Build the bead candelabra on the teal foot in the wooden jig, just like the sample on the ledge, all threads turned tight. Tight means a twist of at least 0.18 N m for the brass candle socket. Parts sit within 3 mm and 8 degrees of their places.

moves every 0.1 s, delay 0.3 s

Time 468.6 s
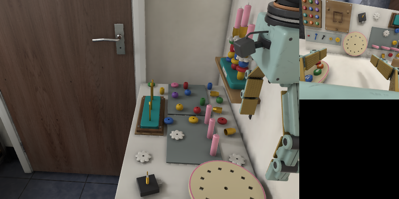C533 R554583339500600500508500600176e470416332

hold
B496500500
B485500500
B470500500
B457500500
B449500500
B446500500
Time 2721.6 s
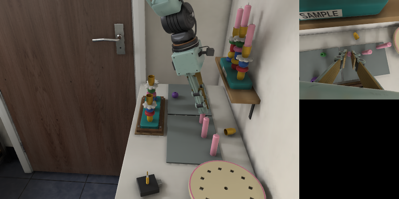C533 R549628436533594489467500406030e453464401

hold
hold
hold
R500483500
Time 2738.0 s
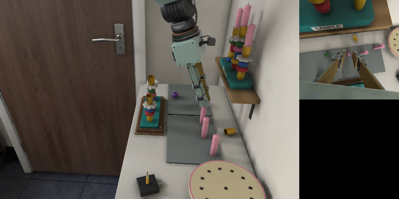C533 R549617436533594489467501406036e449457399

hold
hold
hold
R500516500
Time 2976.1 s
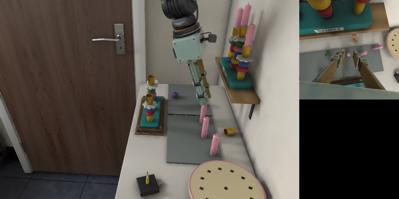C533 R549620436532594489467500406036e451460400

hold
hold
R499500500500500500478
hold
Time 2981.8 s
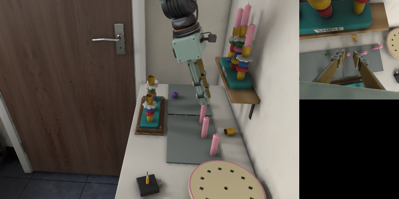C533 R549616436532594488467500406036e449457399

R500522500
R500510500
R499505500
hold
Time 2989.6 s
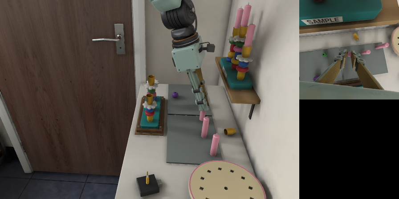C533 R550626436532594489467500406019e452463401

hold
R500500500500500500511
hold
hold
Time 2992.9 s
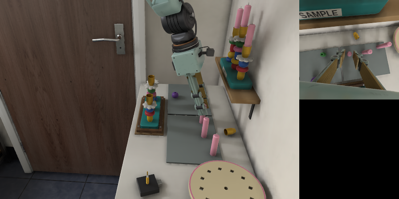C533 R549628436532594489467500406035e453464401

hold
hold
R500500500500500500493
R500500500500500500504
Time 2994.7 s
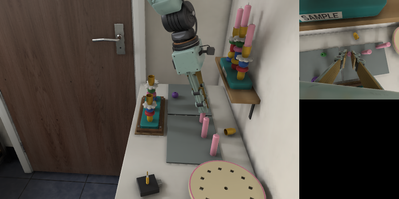C533 R550628436532594488467500406018e453464401

R500500500500500500511
hold
hold
hold
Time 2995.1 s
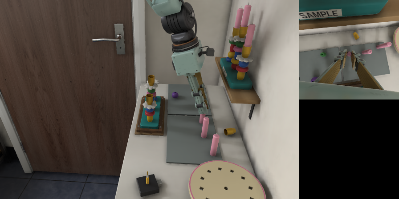C533 R549628436532594489467500406020e453464401

hold
hold
R500483500
R500468500500500500506
R499466500
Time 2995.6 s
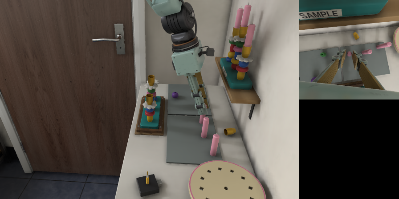C533 R549628436532594489467500406030e453464401

R501480500
R501493500
hold
hold
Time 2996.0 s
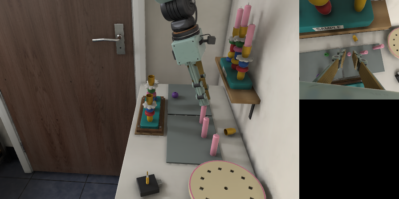C533 R549616436532594489467500406036e449457399

hold
hold
hold
R500515500
R500530500
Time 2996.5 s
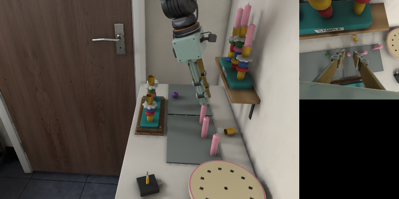C533 R549616436532594489467500406036e449456399

R500533500
R499522499
R500509500
R500505500
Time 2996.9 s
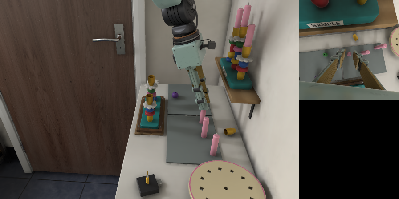C533 R550626436532594488467500406036e452462401

hold
R500499500500500500478
R500500500
hold
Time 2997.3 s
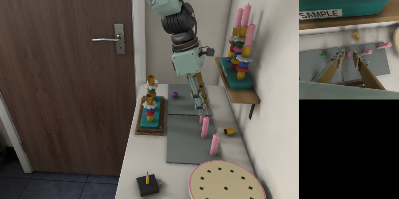C533 R549628436532594489467500406036e453464401

hold
hold
hold
R500500500500500500493
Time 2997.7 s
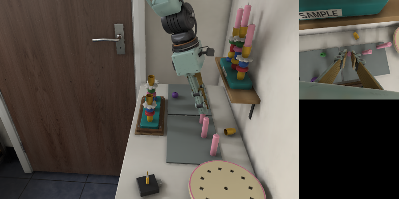C533 R549628436532594489467500406018e453464401

R500500500500500500504
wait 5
R500491500
R500484500
R499490500
R500504500
R501511500
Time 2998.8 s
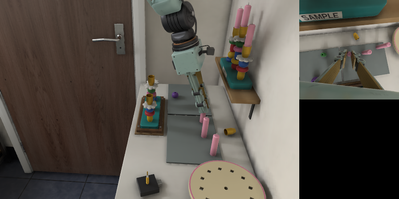C533 R549624436533594489467500406018e452462401

R501509500
R500506500
R500503500
hold
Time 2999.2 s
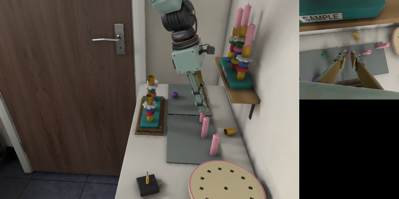C533 R550627436532594488467500406018e453463401

hold
R500500500500500500511
hold
hold
hold
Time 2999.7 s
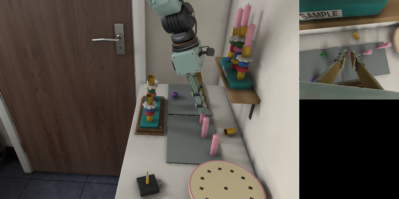C533 R550628436532594489467500406018e453464401

hold
hold
hold
hold
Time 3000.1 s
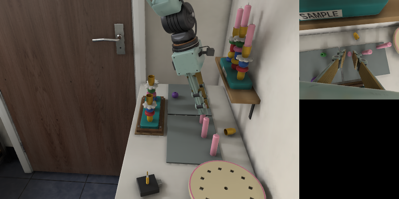C533 R550628436532594489467500406030e453464401

hold
R500483500
R500468500500500500506
R499467500
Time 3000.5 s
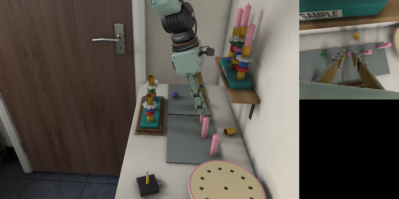C533 R550628436532594489467500406030e453464401

R500481500
R500493500
hold
hold
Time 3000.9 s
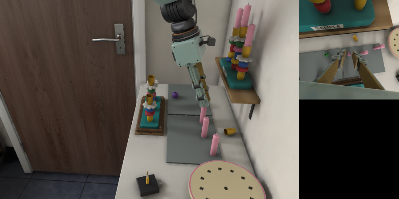C533 R549617436533594489467500406035e449457399

hold
hold
hold
R500516500
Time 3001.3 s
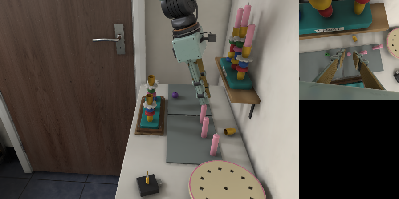C533 R549616436532594489467500406036e449456399

R500530500
R501533500
R500522499
R500510500
hold
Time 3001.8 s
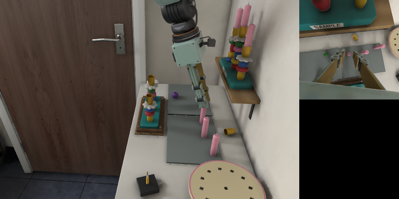C533 R549624436532594488467499406036e452462401

hold
R500499500500500500478
hold
hold
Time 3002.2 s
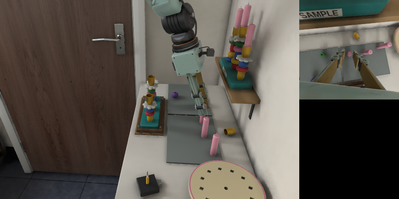C533 R550628436532594488467500406036e453464401

hold
hold
hold
R500500500500500500493
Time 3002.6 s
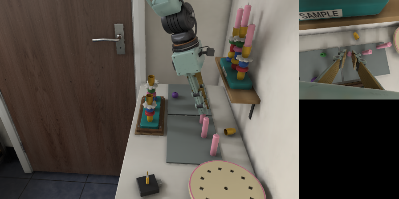C533 R550628436532594488467500406019e453464401

R500500500500500500504
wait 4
R500491500
R500484500
R499490500
R500504500
R501512500
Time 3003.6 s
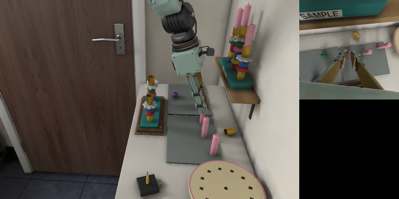C533 R550626436533594489467500406018e452462401

R500510500
R500506500
hold
hold
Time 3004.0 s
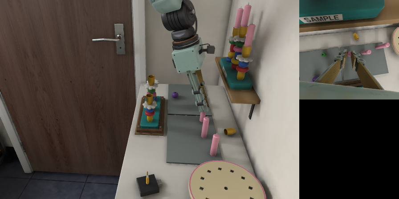C533 R550627436532594488467500406018e453464401

hold
R500501500500500500511
hold
hold
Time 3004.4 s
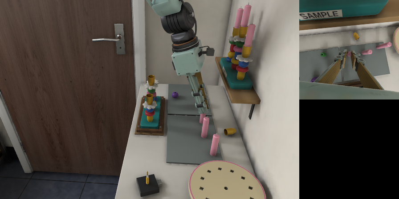C533 R550628436532594488467500406018e453464401

hold
hold
hold
hold
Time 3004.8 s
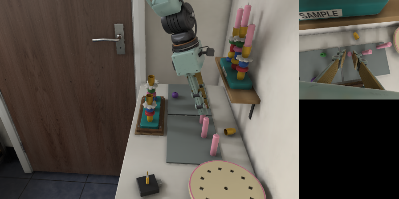C533 R550628436532594489467500406030e453464401

hold
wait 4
R500483500
R500467500500500500506
R499466500
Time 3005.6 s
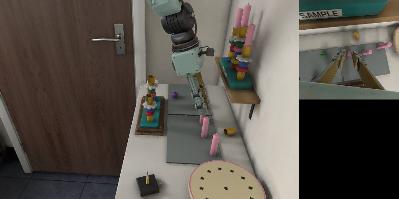C533 R550628436532594488467500406030e453464401

R500481500
R500494500
hold
hold
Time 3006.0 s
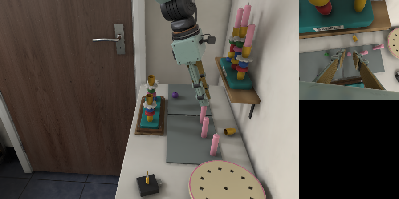C533 R549616436533594489467500406036e449457399

hold
hold
hold
R500515500
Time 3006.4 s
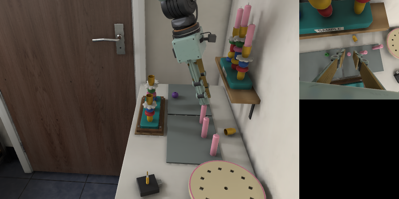C533 R549616436532594488467500406036e449457399

R500529499
R501533499
R500522499
R500510500
hold
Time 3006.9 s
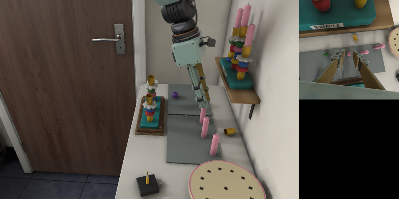C533 R549624436532594488467499406036e452462401

hold
R500500500500500500478
hold
R500500500
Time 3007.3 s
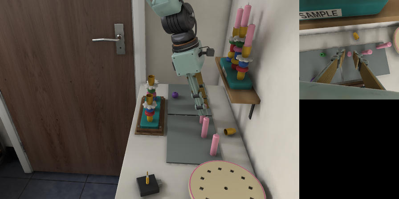C533 R550628436532594488467500406036e453464401

hold
hold
hold
hold
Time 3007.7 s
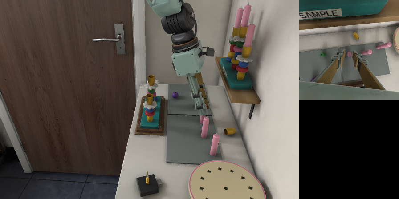C533 R550628436532594488467500406019e453464401

R500500500500500500493
R500500500500500500504
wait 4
R500491500
R500484500
R500490500
R500504501
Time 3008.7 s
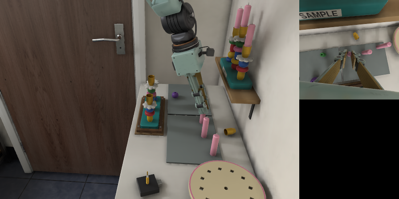C533 R550627436533594488467500406018e452463401

R501512501
R500510500
R500506500
R500502500501500500500
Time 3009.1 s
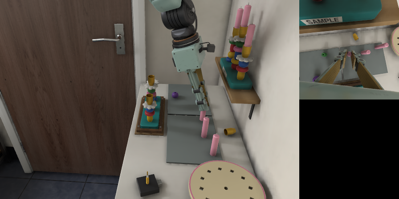C533 R550626436532594488467500406018e452463401

hold
hold
R500501500500500500511
hold
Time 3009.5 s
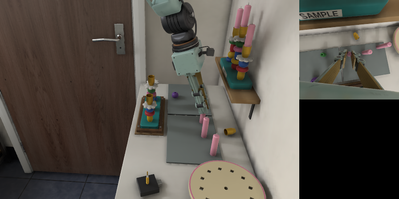C533 R550628436532594489467500406018e453464401

R500500500
hold
hold
hold
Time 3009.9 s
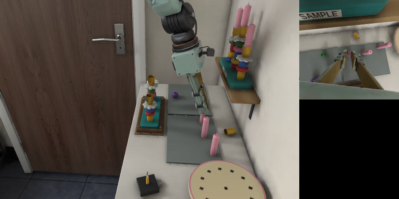C533 R550628436532594489467500406025e453464401

hold
hold
hold
hold
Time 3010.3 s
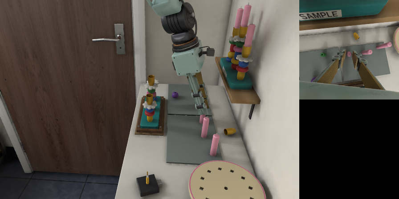C533 R550628436532594489467500406030e453464401

hold
R500483500
R500468500500500500506
R499467500
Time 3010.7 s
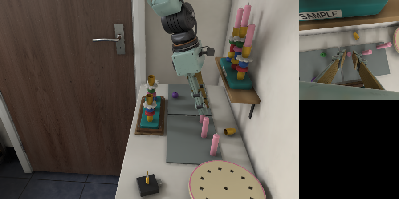C533 R550628436532594489467500406030e453464401

R500481500
R500493500
hold
hold
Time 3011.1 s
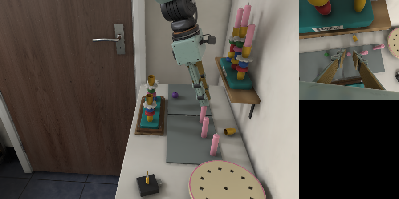C533 R549617436533594489467501406036e449457399

hold
hold
hold
R500515500
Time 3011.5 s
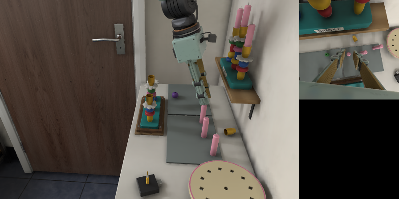C533 R549616436532594489467500406036e449456399

R500529500
R501533500
R500523500500500500500
R500510501
hold
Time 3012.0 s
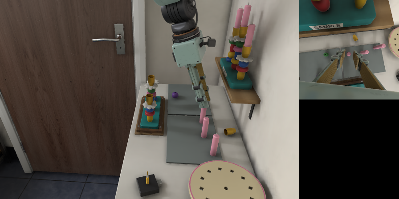C533 R550624436532594489467500406036e452462401

hold
R500500500500500500478
hold
hold
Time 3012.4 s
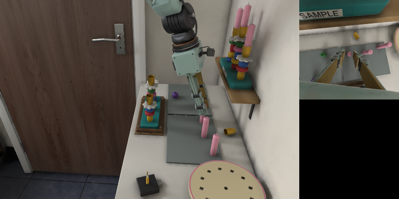C533 R550628436532594489467500406036e453464401

hold
hold
hold
R500500500500500500493
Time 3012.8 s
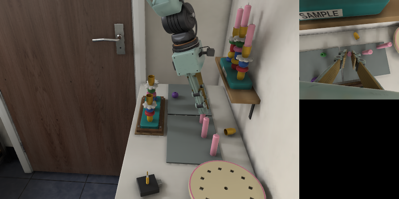C533 R550628436532594489467500406018e453464401

R500500500500500500504
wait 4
R500491500
R500484500
R499489500
R500504500
R501512500
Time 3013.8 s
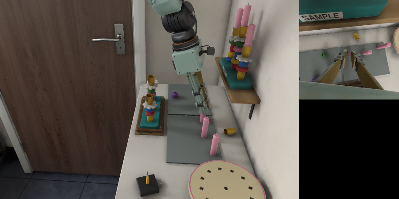C533 R550625436532594489467500406018e452462401

R500510500
R500506500
hold
hold
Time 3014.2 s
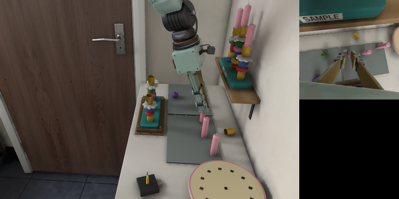C533 R550628436532594489467500406018e453464401

hold
R500500500500500500511
hold
hold
hold
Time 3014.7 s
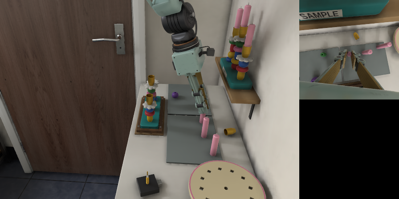C533 R550628436532594489467500406018e453464401

hold
hold
hold
hold
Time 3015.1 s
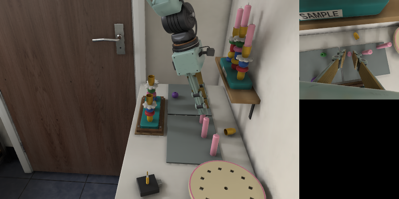C533 R550628436532594489467500406030e453464401

hold
hold
R500483500
R500467500500500500506
R499466499
